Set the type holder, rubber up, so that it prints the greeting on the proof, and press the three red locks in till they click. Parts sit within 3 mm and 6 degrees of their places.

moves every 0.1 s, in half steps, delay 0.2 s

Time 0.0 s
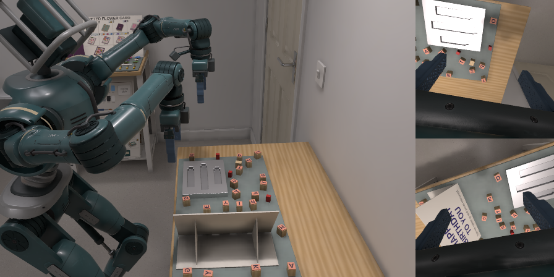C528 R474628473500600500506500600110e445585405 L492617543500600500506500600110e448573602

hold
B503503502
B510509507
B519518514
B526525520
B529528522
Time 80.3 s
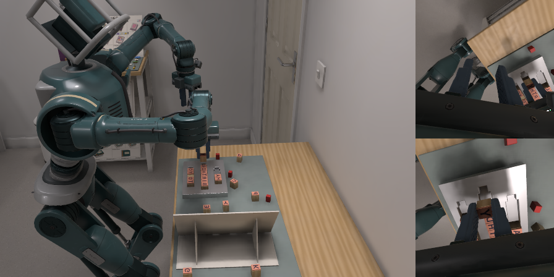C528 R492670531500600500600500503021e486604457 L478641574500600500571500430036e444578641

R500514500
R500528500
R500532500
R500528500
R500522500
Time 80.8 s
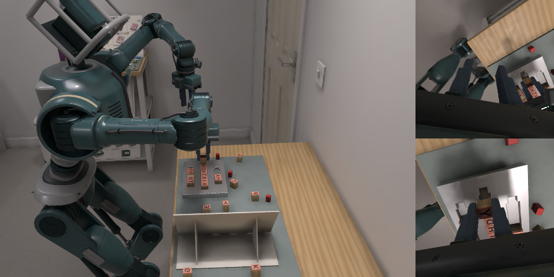C528 R492673531500600500600500503021e486607457 L478641574500600500571500430036e444578641

R499518498
R499512498
R501506497500498500510
hold
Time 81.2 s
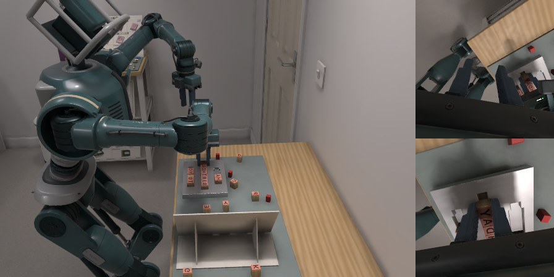C528 R492678531500600500600500503021e486609458 L478641574500600500571500430036e444578641

hold
hold
R500494500500502500500
R499466498500512500500e501474497
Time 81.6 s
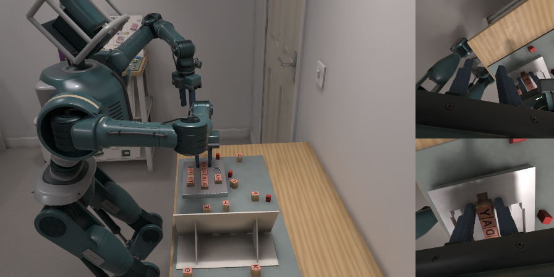C528 R493679530500600500600500503031e486609457 L478641574500600500571500430036e444578641

R500432500500528500500
R500402500500552500500
R503386501500574500504
R517388507500588500500
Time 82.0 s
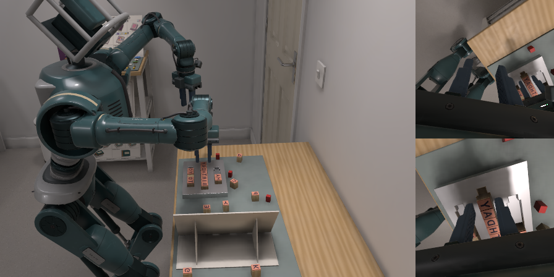C528 R492668530500600500599500488031e486601456 L478641574500600500571500430036e444577641

R538408516498596501500
R563478528498598501500
R583548537498598501500
R592584541500600500500
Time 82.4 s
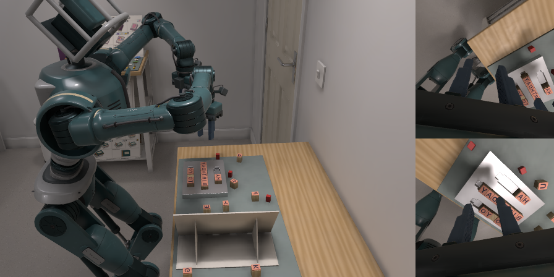C528 R498647533500600500569500428035e485592461 L477641574500600500571500430036e444577641

R590588540500598500500
R578578535499586498500 L500500500
R567566528499572498500
R543544518501546497500
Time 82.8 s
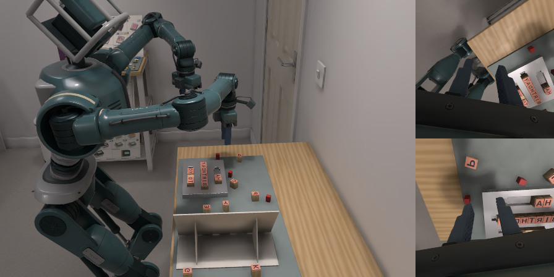C528 R517663541499600500502500400035e486602476 L478641574500600500571500430036e444577641

R523526508501524497500
R511512503501510497500
hold
hold
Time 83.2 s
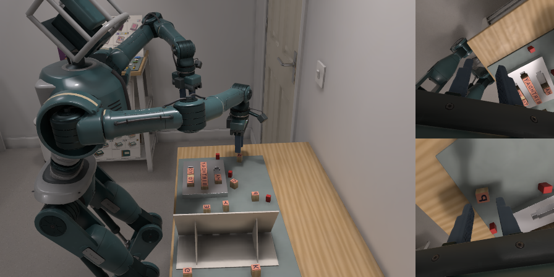C528 R525670545499600500472500404035e485606483 L478641574500600500571500430036e444577641

hold
R502514499500502500500
R503526501
R503534501
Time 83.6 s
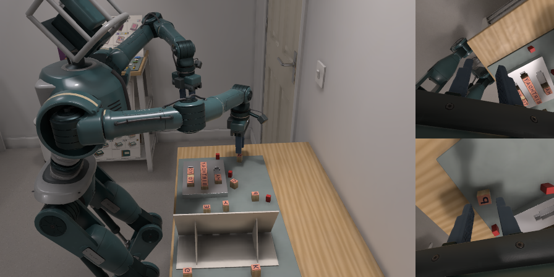C528 R526672545500600500470500405035e485607483 L478641574500600500571500430036e444577641

R502532499
R500526500
R500516500500500500465
R500508500
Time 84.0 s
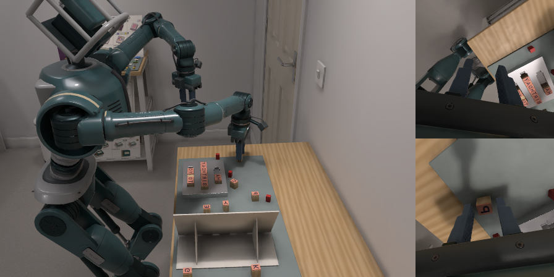C528 R526679545500600500470500405035e485611484 L478641574500600500571500430036e444577641

hold
hold
hold
hold
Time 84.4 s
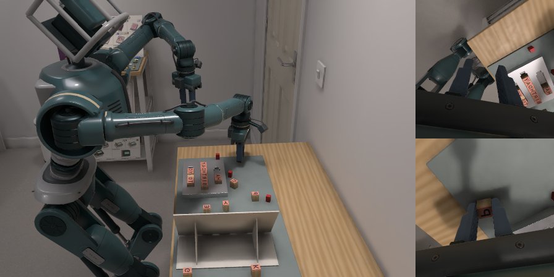C528 R526680545500600500470500405021e484611484 L478641574500600500571500430036e444577641

R497498499
R494482494500488500500
R491462487500474500500
R481452474500450500500
R472454461500426500500
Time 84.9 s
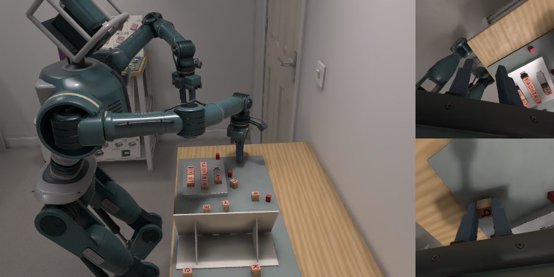C528 R525676544500600500479500402021e485609481 L478641574500600500571500430036e444577641

R465466451500410500500
R461478448500402500500e503474433
R460490447500400500500e499480435
R459498445499400503500e495496432
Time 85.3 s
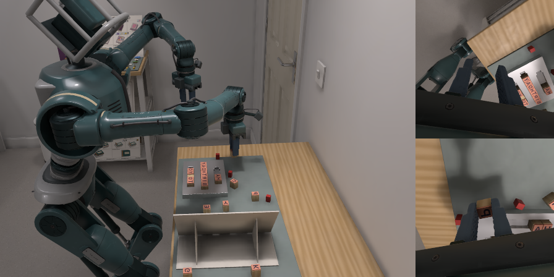C528 R518668534501600500543500410021e487602466 L478641574500600500571500430036e444578641

R461502444499398503500e493500436
R460506447500400500500
R465508455500412500500
R473506462500428500500
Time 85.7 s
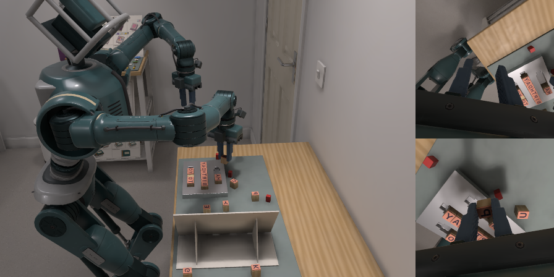C528 R510668523500600500590500456021e486601455 L478641574500600500571500430036e444578641

R482506475498454501500
R491504487498476501500
R495502496500490500500
hold
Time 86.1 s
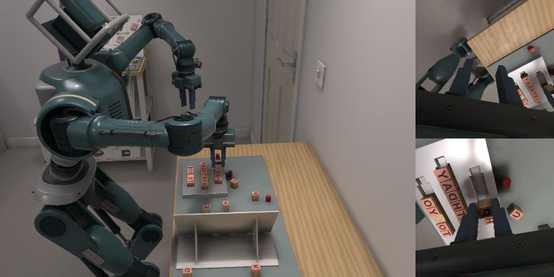C528 R505669516500600500600500500021e484602446 L478641574500600500571500430036e444578641

hold
hold
R500514500
R499528498
R499532498
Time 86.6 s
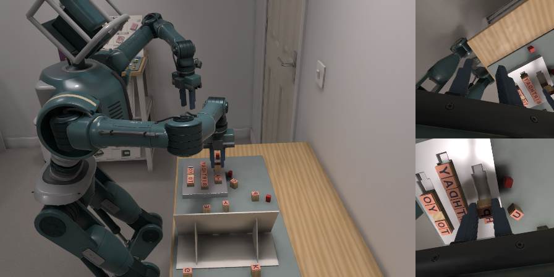C528 R505670516501600500600499503021e484603445 L478641574500600500571500430036e444578641

R500528500
R499522498
R498518496
R500510496
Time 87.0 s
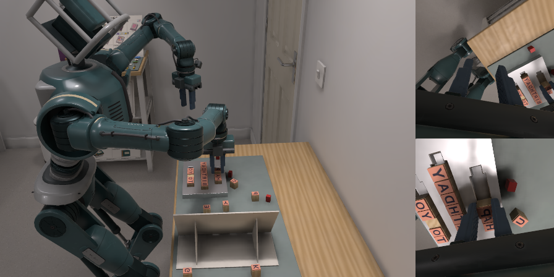C528 R505676516500600500600500503021e484605445 L478641574500600500571500430036e444578641

R501506497498500501510
hold
R501502497500500500500
hold
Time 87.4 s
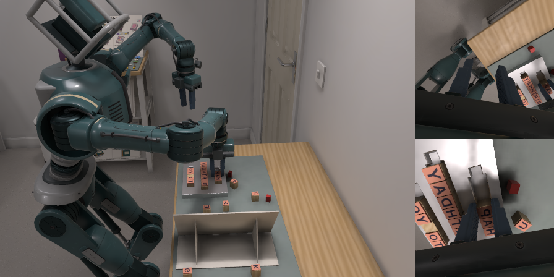C528 R504678515500600500600500503026e484607445 L478641574500600500571500430036e444578641

R500496500
R498480501
R500466500
R500468500
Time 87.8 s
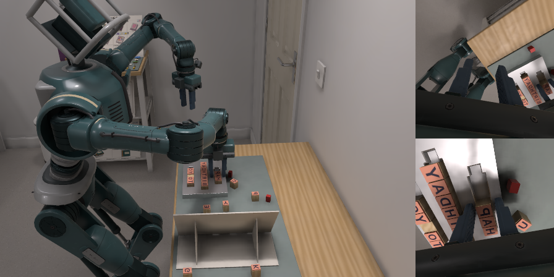C528 R504678515500600500600500503031e484606445 L478641574500600500571500430036e444578641

R502480499500500500504
R511488492
R524490478
R545488458
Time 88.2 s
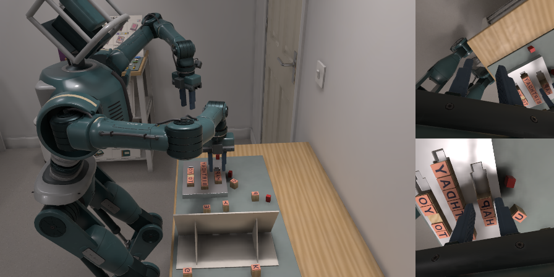C528 R505672514500600500600500503035e483603444 L478641574500600500571500430036e444578641

R565486438500498500500
R579492424
R585500421500498500500
R577506427498498501500
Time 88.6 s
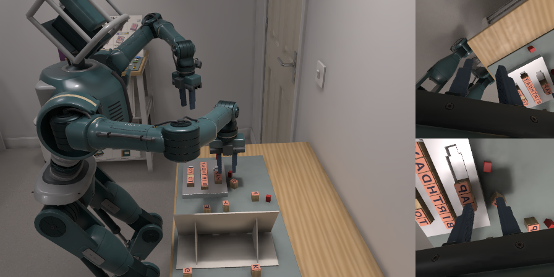C528 R516669504500600500600500504035e481603438 L478641574500600500571500430036e444578641

R563510439498498501500
R541508462
R524506481
R510502493
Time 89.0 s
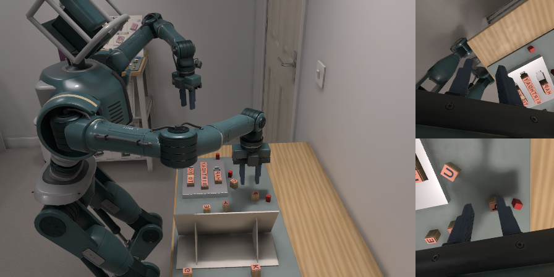C528 R532670489499600500600501505035e481605436 L478641574500600500571500430036e444578641

hold
hold
R498514501
R497528499500502500500
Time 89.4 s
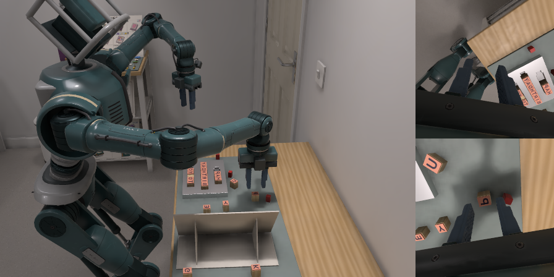C528 R534671488500600500600500505035e481605436 L478641574500600500571500430036e444578641

R497534499
R499532498500502500500
R500528500e498506501
R500518500
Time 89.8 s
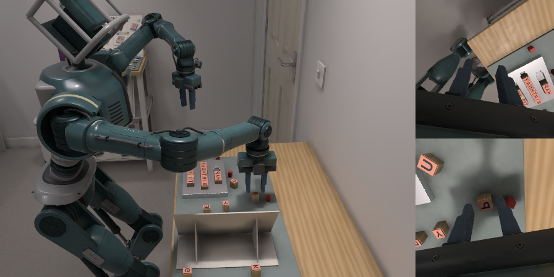C528 R533677487500600500600500504035e481609436 L478641574500600500571500430036e444578641

hold
R498504501
R500500500502500499465
hold
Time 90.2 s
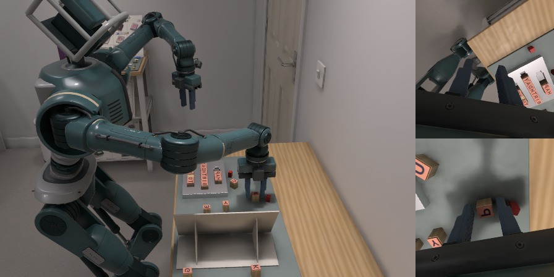C528 R533680487500600500600500504035e481609437 L478641574500600500571500430036e444577641

hold
hold
R499496503
R493480508
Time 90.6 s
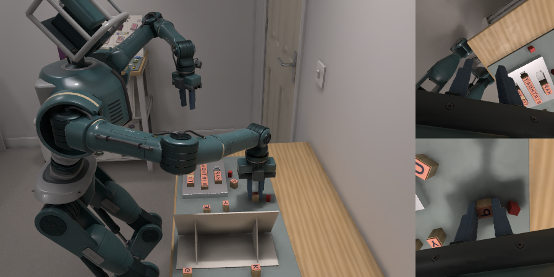C528 R533680487500600500600500504021e481609436 L478641574500600500571500430036e444577641

R484460520
R466452539
R451450556
R441464568
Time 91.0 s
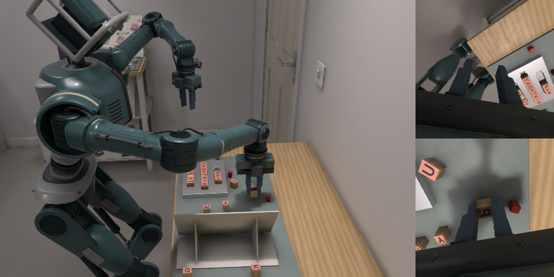C528 R531676489500600500600500504021e481607436 L478641574500600500571500430036e444577641

R438478574
R432494577
R433502574e513490541
R444508564500502500500e511494537
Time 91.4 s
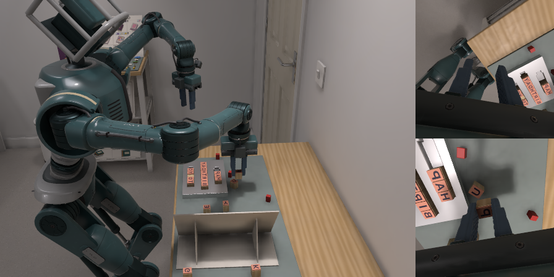C528 R517668506500600500600500504021e482602441 L478641574500600500571500430036e444577641

R452510555
R469506535
R484506517
R495502507
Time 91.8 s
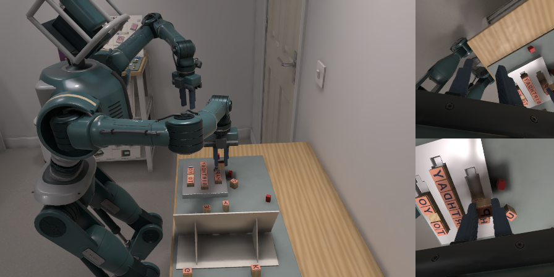C528 R506669518501600500600499503021e484602448 L478641574500600500571500430036e444578641

hold
hold
hold
R501514497
